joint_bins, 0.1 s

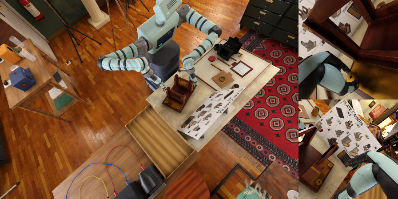R joints 111 120 -73 130 -103 75 -170, 458 -342 254, 0 0 -100, 99 17 0, 81, tips 13 -10 103, 18 89 104, 3 90 105. L joints 102 27 -83 99 74 -91 115, 537 -84 42, 0 0 -100, -97 24 0, 11, tips 13 -25 104, 12 -59 105, 6 -38 58. Torso joints 107. Base. Camera 867 -563 1037, -43 12 -89, 63 75 -20

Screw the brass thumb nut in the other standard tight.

128 128 128 128 128 128 128 255 128 128 128 128 128 128 128 128 128 128 128 128 128 128 128 128 0 127 128 128 128 129 128 128 128 128 128 128 128 128
